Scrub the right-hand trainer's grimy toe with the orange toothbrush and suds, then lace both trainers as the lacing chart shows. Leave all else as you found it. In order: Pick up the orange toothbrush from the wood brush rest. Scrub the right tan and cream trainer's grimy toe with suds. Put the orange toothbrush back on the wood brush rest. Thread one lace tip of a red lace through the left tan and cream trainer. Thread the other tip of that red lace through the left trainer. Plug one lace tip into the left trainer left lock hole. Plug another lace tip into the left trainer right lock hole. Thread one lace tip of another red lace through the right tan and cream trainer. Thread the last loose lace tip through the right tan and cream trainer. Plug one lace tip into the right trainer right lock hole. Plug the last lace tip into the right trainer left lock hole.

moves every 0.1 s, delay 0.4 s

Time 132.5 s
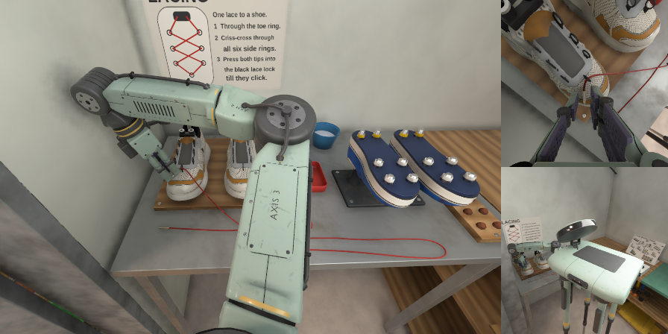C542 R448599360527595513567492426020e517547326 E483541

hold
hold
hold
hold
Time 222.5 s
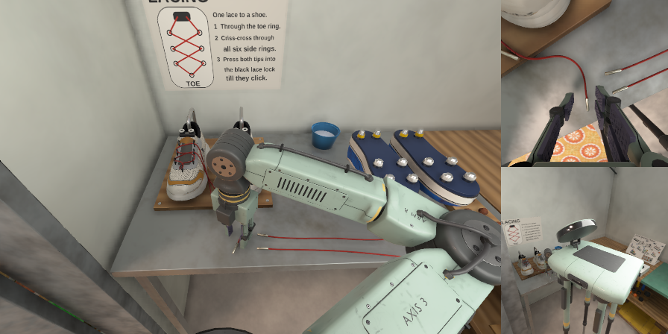C542 R496617322500600500589500454036e578572287 E483541

hold
hold
hold
hold
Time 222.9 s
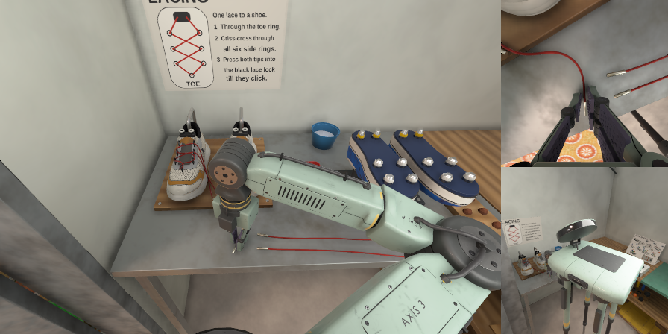C542 R496621322500600500590500457011e578575286 E483541

hold
R499485503e499484501
R497468508500502500500e496462502
R488461519500508500500e486456514
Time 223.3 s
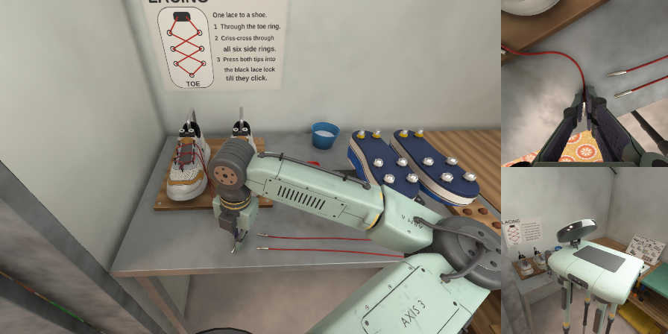C542 R496621322500600500590500457005e578575286 E483541

R478464530500515500500e478465526
R473469537500519500500e471471532
R470470540501520500500e468473532
R470471539501520500500e466475529
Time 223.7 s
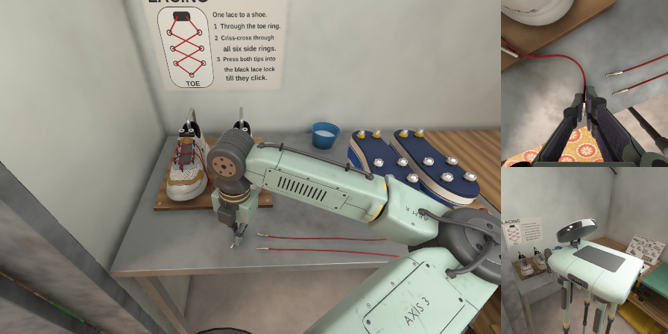C542 R496615323500600500590500456005e577567286 E483541

R470471540501521500500e465476526
R472472541503523499500e463482526
R474474543507525497500
R478479546512528495500
